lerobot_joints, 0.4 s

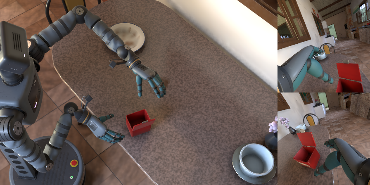R joints 19 9 -57 120 -38 -98 126, 448 -11 87, 71 39 -59, 48 -88 0, 96, tips 15 -12 123, 21 106 124, 4 106 125, -12 107 122, -28 104 102. L joints 108 48 -122 90 36 9 84, 586 86 225, 31 -60 -74, -74 34 -58, 96, tips 15 12 123, 21 -106 124, 4 -106 126, -13 -107 122, -27 -101 104. Torso joints 669. Camera 584 -784 1598, -3 54 -84, 100 8 2
{"right_j1.pos": 18.5, "right_j2.pos": 8.9, "right_j3.pos": -57.5, "right_j4.pos": 120.0, "right_j5.pos": -38.4, "right_j6.pos": -97.7, "right_j7.pos": 125.8, "right_grip.pos": 100, "right_thumb_x.pos": 15.0, "right_thumb_y.pos": -12.2, "right_thumb_z.pos": 123.0, "right_index_x.pos": 21.3, "right_index_y.pos": 105.6, "right_index_z.pos": 123.9, "right_middle_x.pos": 4.2, "right_middle_y.pos": 106.4, "right_middle_z.pos": 125.4, "right_ring_x.pos": -12.4, "right_ring_y.pos": 107.0, "right_ring_z.pos": 121.6, "right_little_x.pos": -28.4, "right_little_y.pos": 104.3, "right_little_z.pos": 102.3, "left_j1.pos": 108.4, "left_j2.pos": 48.4, "left_j3.pos": -122.1, "left_j4.pos": 90.0, "left_j5.pos": 36.2, "left_j6.pos": 8.9, "left_j7.pos": 84.4, "left_grip.pos": 100, "left_thumb_x.pos": 15.0, "left_thumb_y.pos": 11.9, "left_thumb_z.pos": 123.1, "left_index_x.pos": 21.2, "left_index_y.pos": -105.9, "left_index_z.pos": 124.1, "left_middle_x.pos": 4.0, "left_middle_y.pos": -106.1, "left_middle_z.pos": 125.6, "left_ring_x.pos": -12.6, "left_ring_y.pos": -107.0, "left_ring_z.pos": 121.8, "left_little_x.pos": -27.1, "left_little_y.pos": -101.4, "left_little_z.pos": 103.8, "t1.pos": 668.5}

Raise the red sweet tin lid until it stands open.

{"right_j1.pos": 17.9, "right_j2.pos": 9.8, "right_j3.pos": -58.0, "right_j4.pos": 127.2, "right_j5.pos": -39.4, "right_j6.pos": -102.8, "right_j7.pos": 122.3, "right_grip.pos": 100, "right_thumb_x.pos": 14.8, "right_thumb_y.pos": -11.5, "right_thumb_z.pos": 122.8, "right_index_x.pos": 21.3, "right_index_y.pos": 105.7, "right_index_z.pos": 123.9, "right_middle_x.pos": 4.2, "right_middle_y.pos": 106.6, "right_middle_z.pos": 125.4, "right_ring_x.pos": -12.3, "right_ring_y.pos": 107.2, "right_ring_z.pos": 121.6, "right_little_x.pos": -28.3, "right_little_y.pos": 104.5, "right_little_z.pos": 102.3, "left_j1.pos": 108.3, "left_j2.pos": 48.4, "left_j3.pos": -122.0, "left_j4.pos": 89.9, "left_j5.pos": 36.2, "left_j6.pos": 8.9, "left_j7.pos": 84.3, "left_grip.pos": 100, "left_thumb_x.pos": 15.0, "left_thumb_y.pos": 12.3, "left_thumb_z.pos": 123.3, "left_index_x.pos": 21.1, "left_index_y.pos": -105.2, "left_index_z.pos": 124.8, "left_middle_x.pos": 4.1, "left_middle_y.pos": -106.3, "left_middle_z.pos": 125.5, "left_ring_x.pos": -12.5, "left_ring_y.pos": -106.9, "left_ring_z.pos": 121.9, "left_little_x.pos": -27.8, "left_little_y.pos": -104.6, "left_little_z.pos": 101.6, "t1.pos": 668.9}
